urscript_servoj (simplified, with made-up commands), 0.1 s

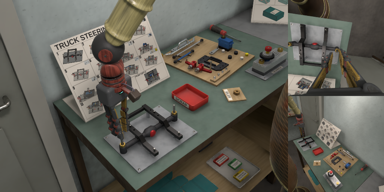R joints -52 36 30 79 0 35 37, 422 497 986, 0 0 -100, -26 97 0, 23. Torso joints 415. Base. Camera -200 773 1621, 68 -40 -61, -55 -83 -7
servoj([-0.9024, 0.6272, 0.5179, 1.3812, -0.0010, 0.6076, 0.6380])
rq_move(212)
set_torso([0.415])
set_base([0.000, 0.000, 0.0000])

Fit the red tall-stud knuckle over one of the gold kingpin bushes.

servoj([-0.8567, 0.5478, 0.5181, 1.4408, 0.0025, 0.6371, 0.5810])
rq_move(225)
set_base([0.000, 0.000, 0.0001])
